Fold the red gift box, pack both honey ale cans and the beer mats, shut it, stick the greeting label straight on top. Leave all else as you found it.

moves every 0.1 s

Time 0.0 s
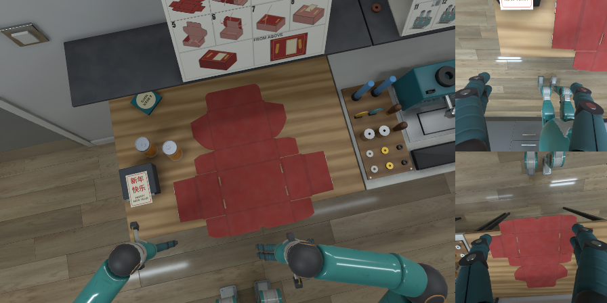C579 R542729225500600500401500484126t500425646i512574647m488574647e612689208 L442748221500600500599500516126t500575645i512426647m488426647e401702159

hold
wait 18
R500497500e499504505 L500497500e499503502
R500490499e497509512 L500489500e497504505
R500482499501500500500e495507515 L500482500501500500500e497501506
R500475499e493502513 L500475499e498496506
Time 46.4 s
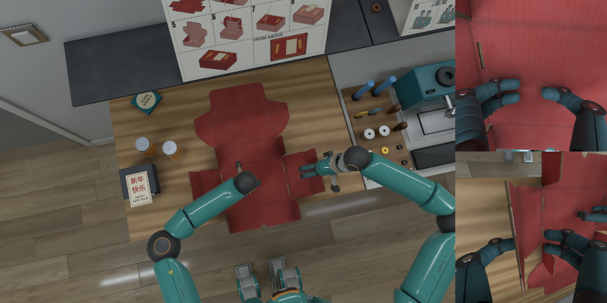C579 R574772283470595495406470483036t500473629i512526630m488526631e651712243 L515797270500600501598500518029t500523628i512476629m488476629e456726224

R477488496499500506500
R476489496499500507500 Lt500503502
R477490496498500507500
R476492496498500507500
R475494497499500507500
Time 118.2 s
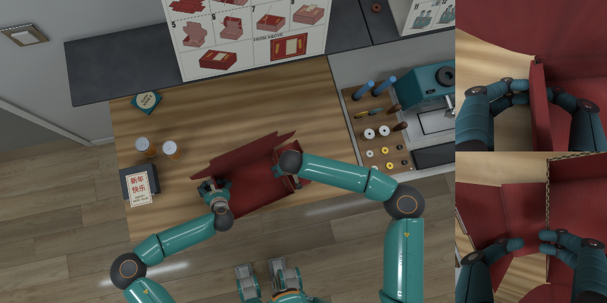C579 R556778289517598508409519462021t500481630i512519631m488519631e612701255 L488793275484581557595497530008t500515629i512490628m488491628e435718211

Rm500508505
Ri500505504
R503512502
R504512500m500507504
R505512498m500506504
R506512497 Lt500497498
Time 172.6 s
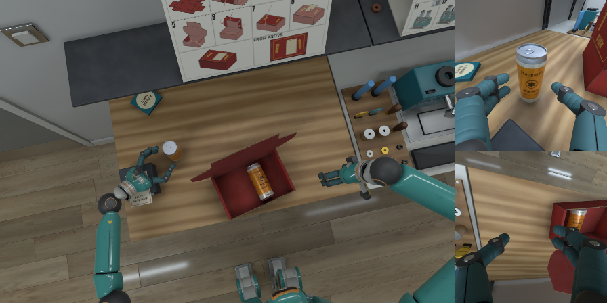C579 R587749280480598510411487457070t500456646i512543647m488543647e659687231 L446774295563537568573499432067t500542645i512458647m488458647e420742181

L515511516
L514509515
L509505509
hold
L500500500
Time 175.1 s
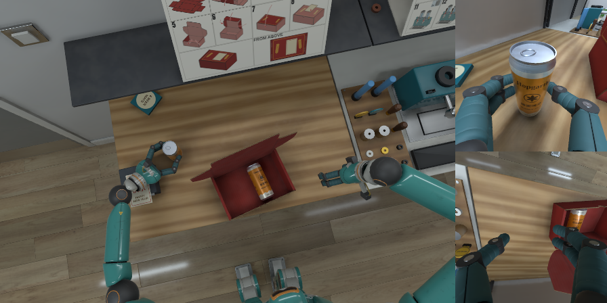C579 R587749280480598510411487457070t500456646i512543647m488543647e659687231 L451778301563538568574500432047t500532645i512468646m488468647e424745187

L500466500
L499454499
L499456493499498500500
L497465479496495501500
L496479463492492501500e478461460
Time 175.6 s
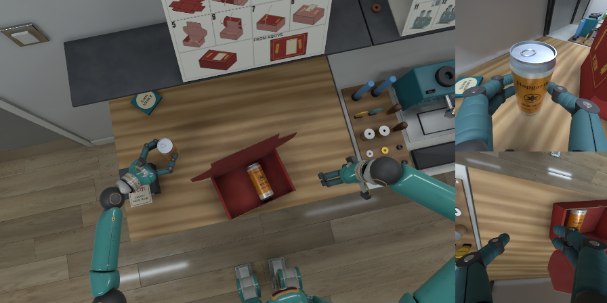C579 R587749280480598510411486457070t500456646i512543647m488543647e659687231 L451758297560540569576498435046t500532645i512468646m488468647e417732181

L496491451490489501500e480453453
L496494447490488501500
L499497449489488502500
L504497455488488502500
L511496467489488501500
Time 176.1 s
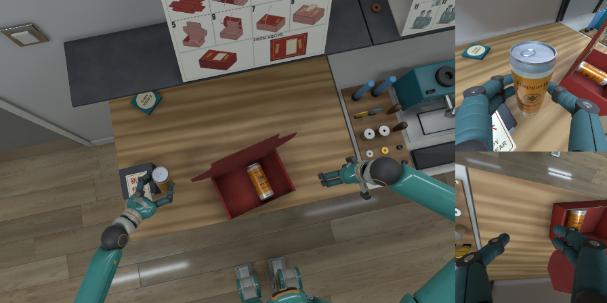C579 R587749280480598510411487457070t500456646i512543647m488543647e659687231 L449756270542557571589490455046t500532645i512468646m488468647e411705157

L517497477490489500500
L522497482489489500500
L524497483488488501500
L525497483488486502500
L527497482488486502500
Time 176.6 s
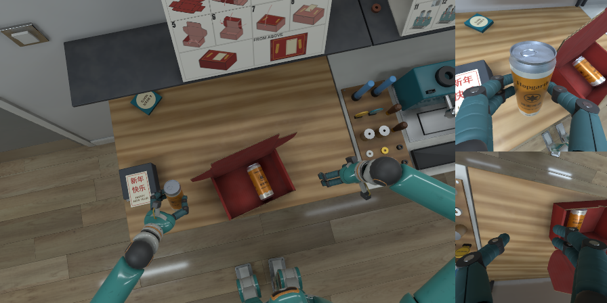C579 R587749280480598510411487457070t500456646i512543647m488543647e659687231 L459755260526570566596486476046t500532645i512468646m488468647e412699155

L526496482488486501500
L526497483487486501500e502507527
L527497484487486501500
L530497486488486502500
L535497494488487502500
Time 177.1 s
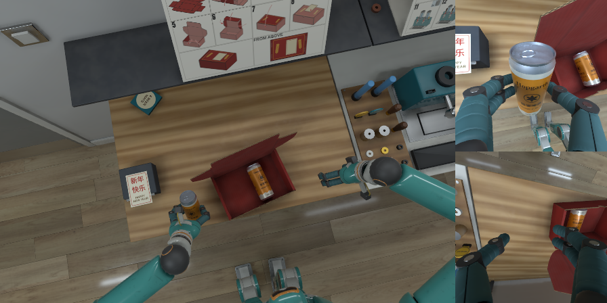C579 R587749280480598510411487457070t500456646i512543647m488543647e659687231 L474754249505586551599489509046t500532645i512468647m488468647e413703171

L543498505488487501500
L549498513488487501500e538507577
L552498517488487502500e548498573
L551499520488488502500e552498563
L547501522488490500500
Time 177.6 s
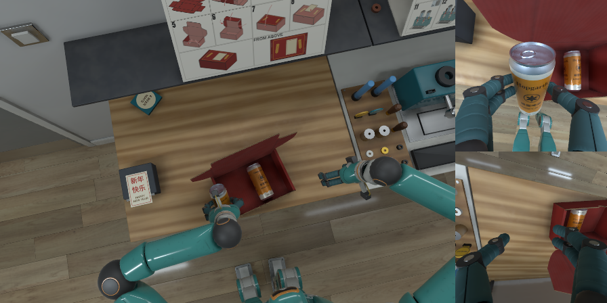C579 R587749280480598510411487457070t500456646i512543647m488543647e659687231 L500753255492595530594497534046t500532645i512468647m488468647e435707210

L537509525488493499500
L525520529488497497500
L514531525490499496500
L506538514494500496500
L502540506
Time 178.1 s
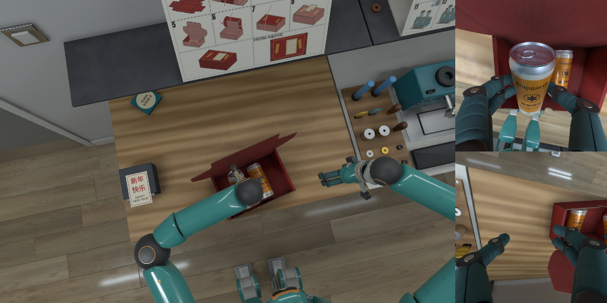C579 R587749280480598510411487457070t500456646i512543647m488543647e659687231 L513766267495599509591501540046t500532645i512468647m488468647e451715223

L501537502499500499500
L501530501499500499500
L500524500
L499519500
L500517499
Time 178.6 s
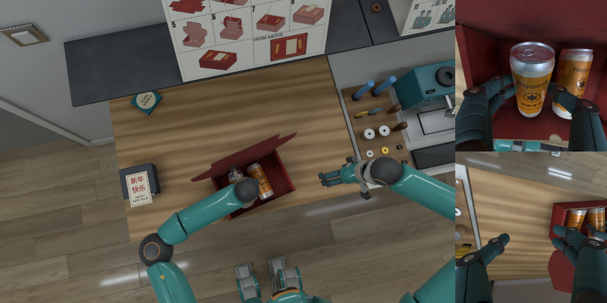C579 R587749280480598510411487457070t500456646i512543647m488543647e659687231 L513782268497600508591500540046t500532645i512468647m488468646e452724222

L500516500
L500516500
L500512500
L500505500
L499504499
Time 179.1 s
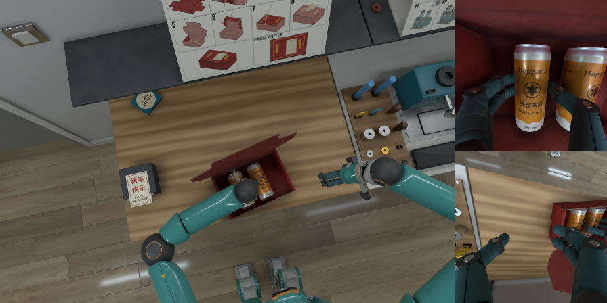C579 R587749280480598510411487457070t500456646i512543647m488543647e659687231 L513788268497600508591500540046t500532645i512468647m488469646e452727222

hold
hold
Lt500492498i500506499m500506499
Lt500499500i500500501m500500501
Lt500501500i500498500m500498500
Lt500502500i500497500m500497500
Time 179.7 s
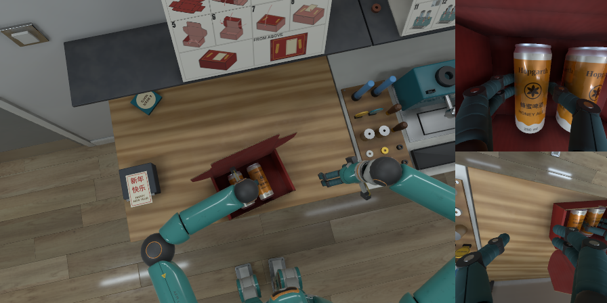C579 R587749280480598510411487457070t500456646i512543647m488543647e659687231 L513788268497600508591500540050t500534645i512467647m488467647e452727222

Lt500502500i500497500m500497500
Lm500498500
L500500500t500501500
hold
L500492500
L500477500
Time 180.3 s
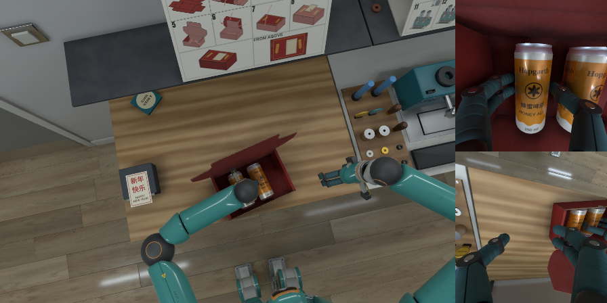C579 R587749280480598510411487457070t500456646i512543647m488543647e659687231 L513787268497600508591500541054t500536645i512465647m488465646e452727222

L500466498502500501500
L500462493504500502500
L500461489506500503500m500499500
L500460487508500504500t500501500
L500469489507500503500
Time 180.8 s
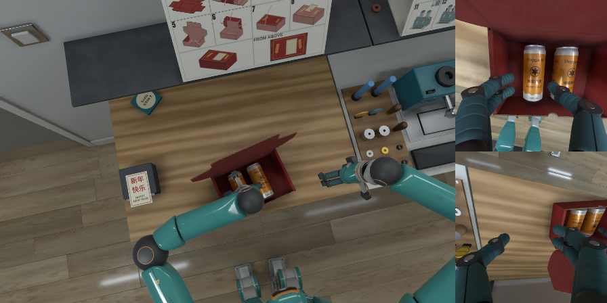C579 R587749280480598510411487457070t500456646i512543647m488543647e659687231 L513767264492598518591500540054t500536645i512465647m488465646e449716221

L500486495
L500497499
L500500500500500500500
hold
hold
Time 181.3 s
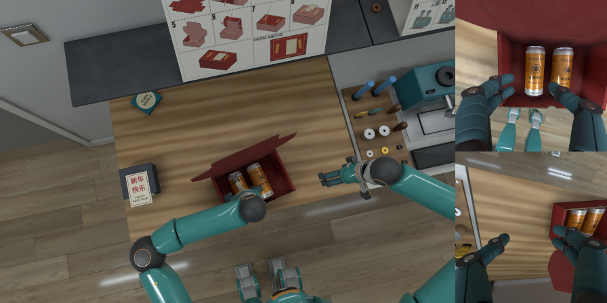C579 R587749280480598510411487457070t500456646i512543647m488543647e659687231 L513763262491597521591500540055t500537645i512465647m488464646e448714221

hold
L479498491502504501500t500504500i500495499m500496500
L457496482503508501500t500512500i500487499m500487500
L448495477504510500500t500520500i500479499m500479500
L448495477504510501500t500524500i500474500m500474500
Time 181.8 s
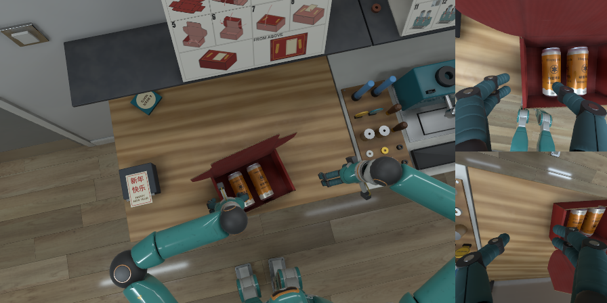C579 R587749280480598510411486457070t500456646i512543647m488543647e659687231 L498762256493596526595499531075t500547645i512454647m488454647e434712209

L449495478503510501500t500518500m500480500
L450495478503510501500t500513500e462484441
L449496478503509501500
L449495478503509501500
L449495478504510501500t500501500
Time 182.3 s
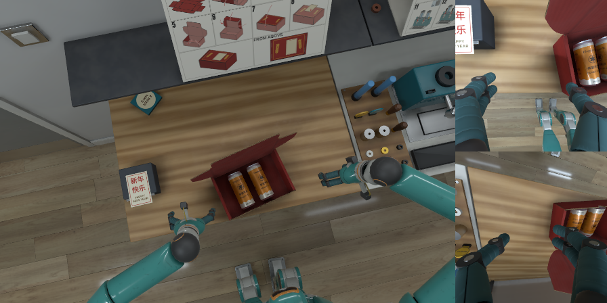C579 R587749280480598510411486457070t500456646i512543647m488543647e659687231 L470759244497594533599499513115t500567646i512435647m488435647e414704176

L449495478504510501500t500499500
L449495478503509501500t500499500
L449494478503509501500
L448495478504510501500
L452495480504509501500e516476453
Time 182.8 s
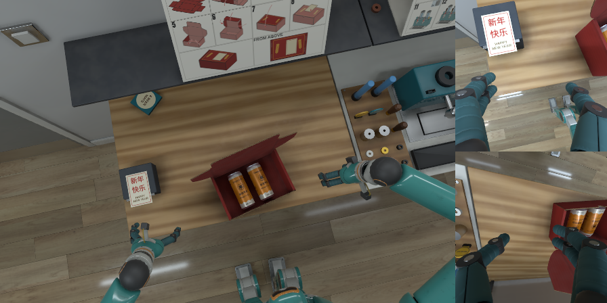C579 R587749280480598510411486457070t500456646i512543647m488543647e659687231 L442757233503591540600499495115t500567645i512435647m488435647e416687140

L470497487502506501500
L490499496
L499501500500500500500
hold
hold
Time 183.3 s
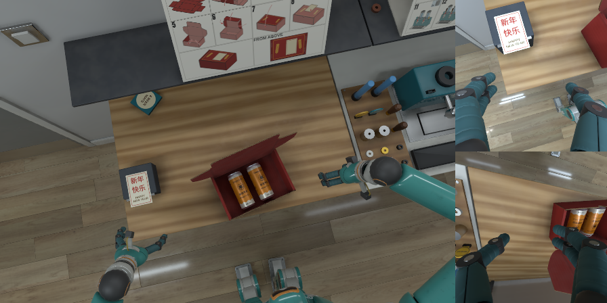C579 R587749280480598510411487457070t500456646i512543647m488543647e659687231 L435756230504590542599500490115t500567645i512435647m488435647e419684133

hold
L500500500
hold
L501501500
hold
L500500500
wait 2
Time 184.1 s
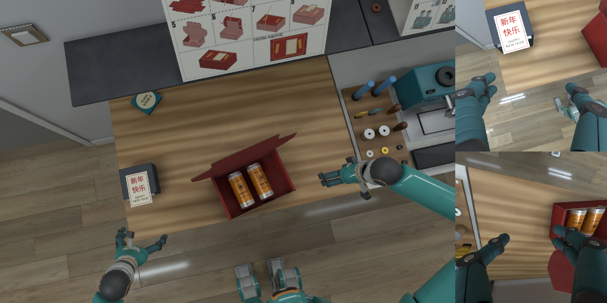C579 R587749280480598510411487457070t500456646i512543647m488543647e659687231 L435756230504591542599500490115t500567645i512435647m488435647e419684133

B500502498
B502506493
B505511485
B508517476
B510522469
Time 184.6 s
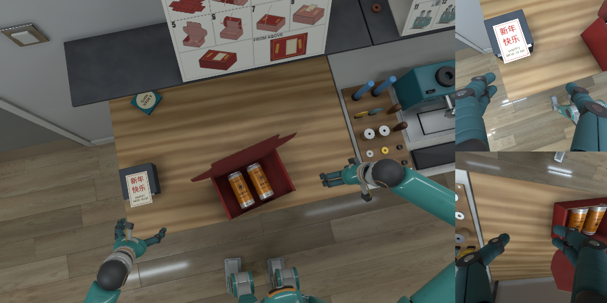C579 R588749279481597511408486462070t500456646i512543647m488543647e658687227 L434756237506590542599500485115t500567645i512435647m488435647e414684140

B512526463
B514529458
B516532454
B517534452
B517535451
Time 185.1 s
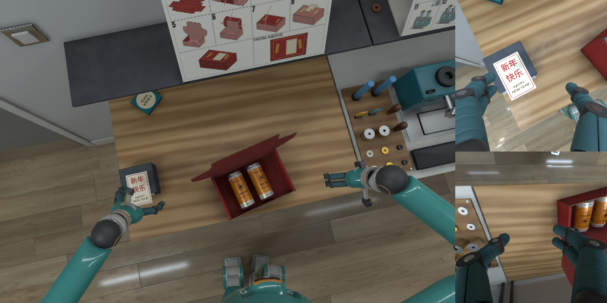C579 R592749277483598514403487478070t500456646i512543647m488543647e652687214 L432756262514591540595500468115t500567645i512435647m488435647e397684168

B516534452
B515532453
B514530457
B513527462
B511523468
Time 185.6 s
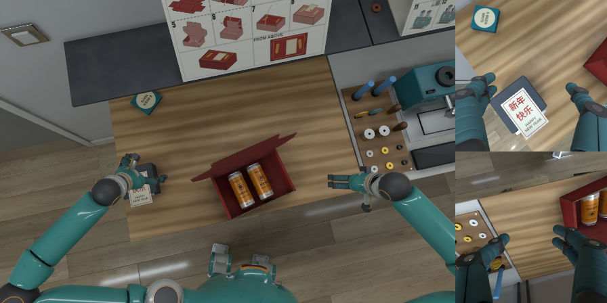C579 R595749274486598517401487494070t500456646i512543647m488543647e644687202 L435756285520591537588500453115t500567645i512435647m488435647e384684199

B508518474
B506513481
B503507490
hold
hold
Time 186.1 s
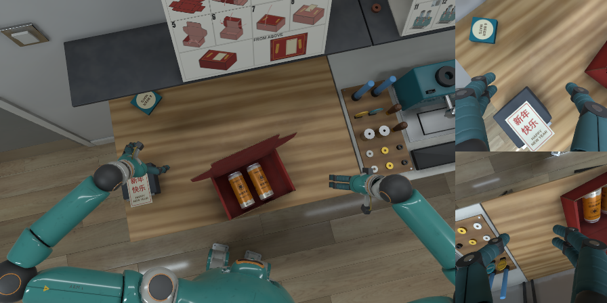C579 R596749273487598518401487499070t500456646i512543647m488543647e640687198 L437756291522591536586500449115t500567645i512435647m488435647e381684211

L492508515501500499500
L483518531503501498500
L479522538503501498500
L479521537504501499500
L480520536504501499500
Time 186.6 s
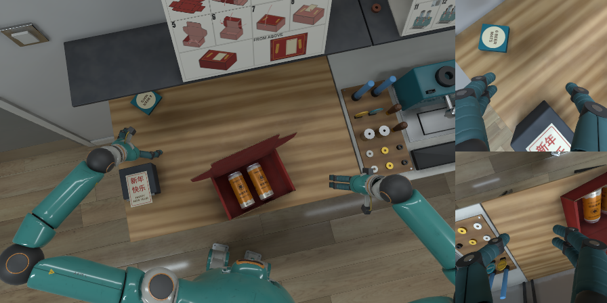C579 R596749273487598518401487499070t500456646i512543647m488543647e640687198 L428766308525588540585500447115t500567645i512435647m488435647e382689219

L480520536504501498500
L480521536503501498500
L480521537504501499500
L480521536504501499500
L479520536504500498500
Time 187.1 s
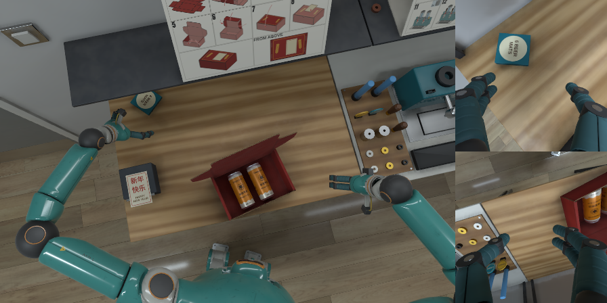C579 R596749273487598518401487499070t500456646i512543647m488543647e640687198 L417777329530584545584499445115t500567645i512435647m488435647e384700232

L479520536504500498500
L481519534503501499500
L489512521
hold
L499499500
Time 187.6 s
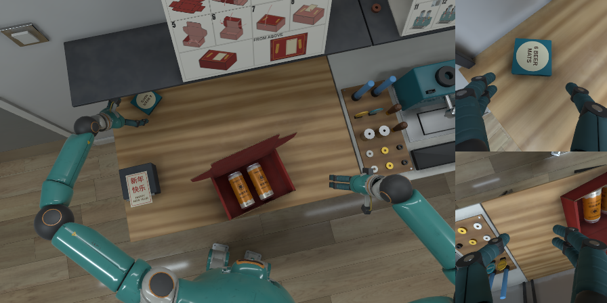C579 R596749273487598518401487499070t500456646i512543647m488543647e640687198 L411783340532582547583500445115t500567645i512435647m488435647e387710242

hold
L501501502t500496500i500504500m500503500
L508506512t500495500i500505500m500504500
L516512523m500504500
L519515527501501500500t500500501i500501500m500501500
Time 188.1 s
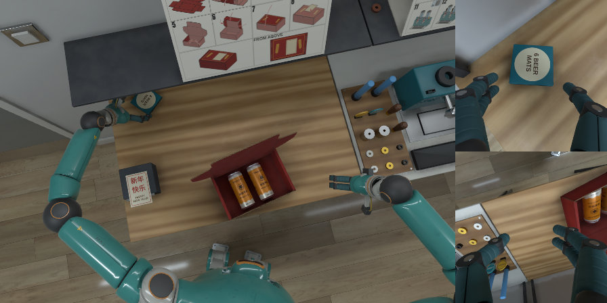C579 R596749273487598518401487499070t500456646i512543647m488543647e640687198 L416787347532582547583500444106t500562646i512439647m488438647e390714246

L518514526t500495501i500505501m500504501
L515513521t500501500i500502500m500501500
L511512516500500500500t500494501i500506501m500506501e517511517
L505507509t500501499i500498499m500500499
L502502503
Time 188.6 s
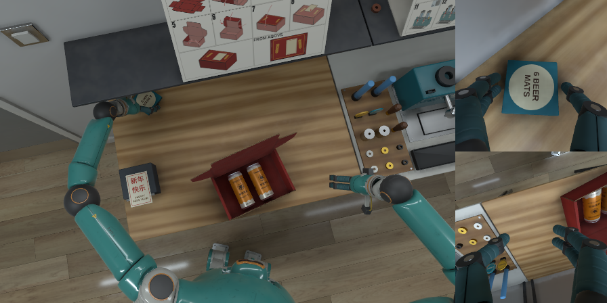C579 R596749273487598518401487499070t500456646i512543647m488543647e640687198 L421792355532582548583500444100t500559646i512442647m488441647e399721256

hold
hold
Lt500496500i500505500m500504500
Lt500490500i500506500m500506500
Lt500496501i500504501m500504501
Lt500493501i500506501m500507501
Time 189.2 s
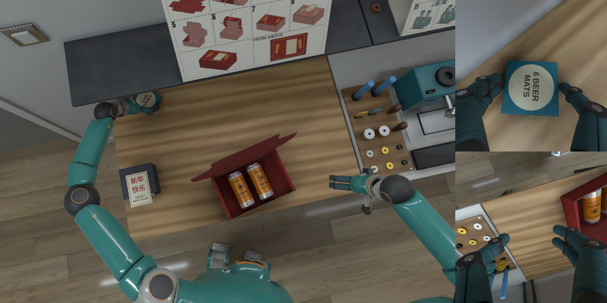C579 R596749273487598518401487499070t500456646i512543647m488543647e640687198 L422792355532582548583500444095t500555646i512444646m488442646e399721256

Lt500491500i500509501m500511501
Lt500490500
Lt500492500i500507500m500510501
Lt500493500i500505500m500511501
Lt500493500i500505500m500513501
Lt500492499m500514500
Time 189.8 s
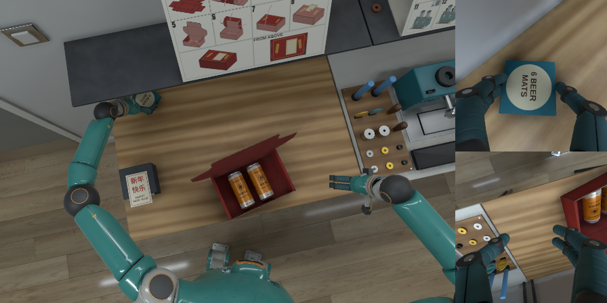C579 R596749273487598518401487499070t500456646i512543647m488543647e640687198 L421792355532582548583501444081t500548646i512454647m488446646e399721256

Lt500491499i500506499m500514500
Lm500514500
hold
L501501498499500500500t500492500i500504500m500511500
L504501488498499501500t500494500i500503500m500510500
L507501477496497502500t500496500i500501500m500508500
L508501472494496502500t500497500
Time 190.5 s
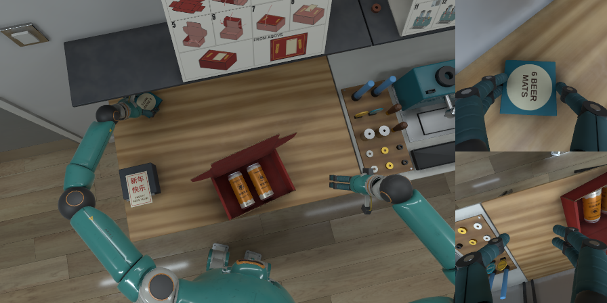C579 R596749273487598518401487499070t500456646i512543647m488543647e640687198 L423792350529584546584501446081t500549646i512454647m488447646e396717253

L508501472493496503500t500498500i500499500m500507500
L508502472491496504500m500506500
L508502472489496505500t500498500
L508503472487497506500
L509504472486497506500
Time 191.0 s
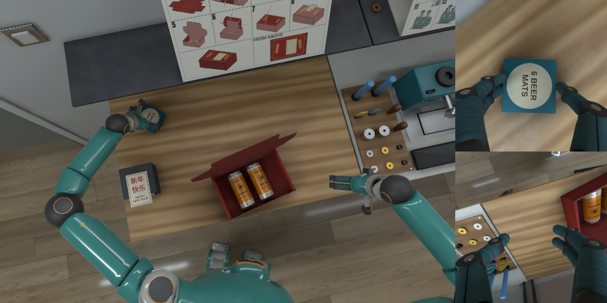C579 R596749272487598518401487499070t500456646i512543647m488543647e640687198 L427792335518592534587501452083t500550645i512453646m488446646e393709249

L509505471485496506500m500506501
L508506472485496506500
L505506482489497504500i500502501m500507501
L502507492t500496500i500504501m500510500
Lt500493500i500506501m500511500
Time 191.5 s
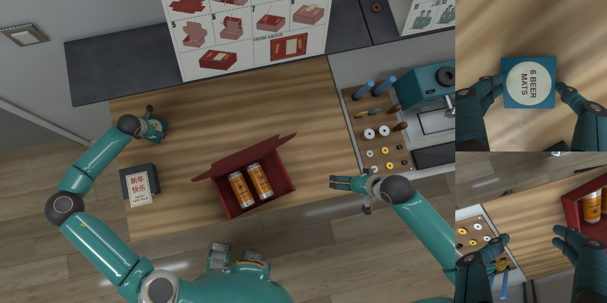C579 R596749272486598518401486499070t500456646i512543647m488543647e640687198 L430791325507598520590502456083t500549645i512452645m488446646e394707251

L500507497m500511500
Lt500495500i500504501m500508500
Lt500499500i500501500m500502500
Lt500501500i500499500m500499500
Lt500503500i500498500m500498500
Lt500504500i500497501m500497500
Lt500505500i500496501m500496500
Lt500505500i500492502m500497501
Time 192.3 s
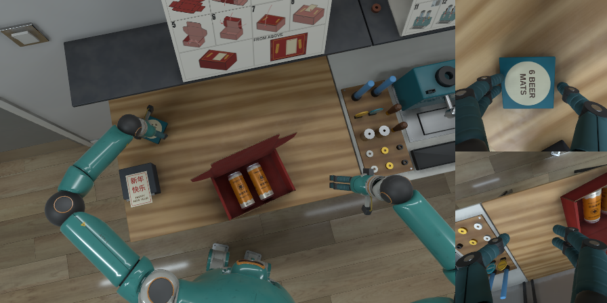C579 R596749272486598518401486499070t500456646i512543647m488543647e640687198 L430792325507598519590502456090t500553645i512449644m488441646e395707251

Lt500504500i500492502
Lt500503500i500492502m500502500
Li500492502m500504500
Lm500506500
Lm500506501
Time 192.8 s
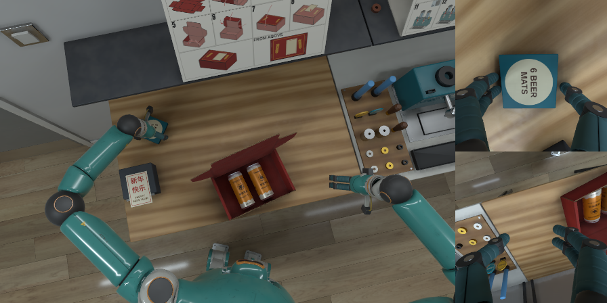C579 R596749273487598518401487499070t500456646i512543647m488543647e640687198 L430793324508598518590501456098t500556645i512439647m488443646e395708251

Li500503500
Lt500496500i500502500m500504501
Lt500492501i500505501m500507501
Lt500487501i500507501m500511501
hold
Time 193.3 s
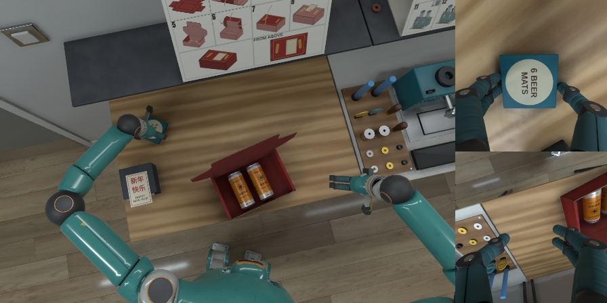C579 R596749273487598518401487499070t500456646i512543647m488543647e640687198 L430793324508598517590501456087t500550646i512444648m488446647e395708251

Li500505500
Lt500493500i500505501m500509501
Lt500492499i500505500
Li500506500m500510500
Lt500492499i500507500
L501500499t500491500m500511500
L501493493i500508500
L502484485500499499500
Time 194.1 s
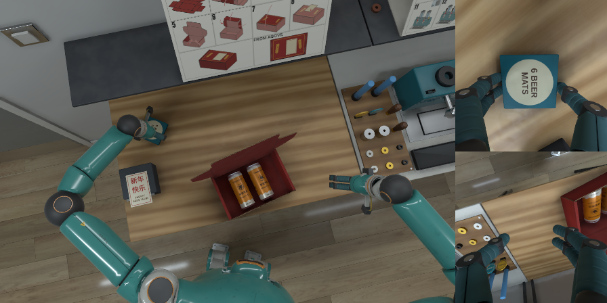C579 R596749273487598517401487499070t500456646i512543647m488543647e640687198 L430792323508598517590500456085t500549646i512446647m488448646e394707250

L502476477500497499500
L501473472500497500500
L501468470500497500500
L502463469500497499500
L502464467499497499500
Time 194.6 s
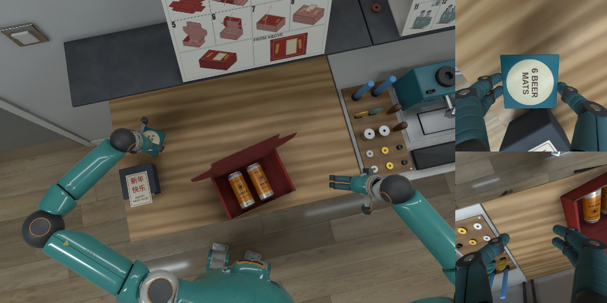C579 R596749273486598518401486499070t500456646i512543647m488543647e640687198 L430776308507598519592501461085t500550646i512447647m488448646e386697236

L502468463499496500500
L502475458499496500500
L502482457
L502490472499499499500
hold
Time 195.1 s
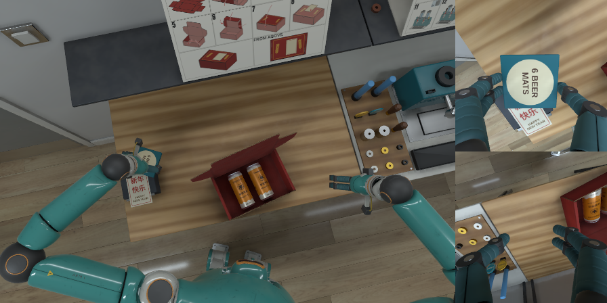C579 R596749272486597518401486499070t500456646i512543647m488543647e640687198 L431763288506598518594500466085t500550646i512447647m488448646e381690220

hold
hold
hold
hold
hold
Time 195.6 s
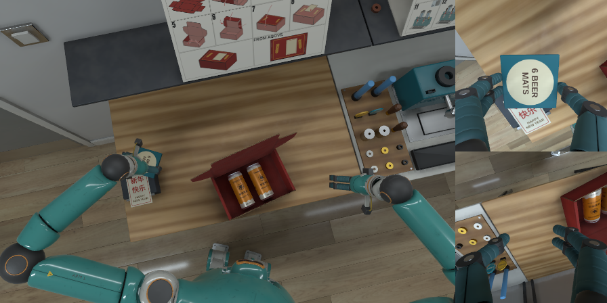C579 R596749273487598518401487499070t500456646i512543647m488543647e640687198 L431763288507598518594500466085t500550646i512447647m488448646e381690220

L500500501
hold
hold
hold
hold
B499497505
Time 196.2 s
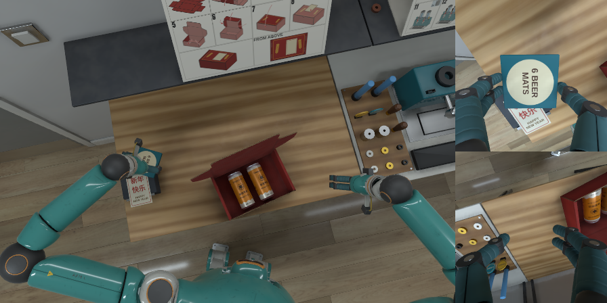C579 R596749273487598518401487499070t500456646i512543647m488543647e640687198 L431763288507598518594499466085t500550646i512447647m488448646e381690220

B498492512
B497486519
B496482524
L501499500 B495479529
B494475534
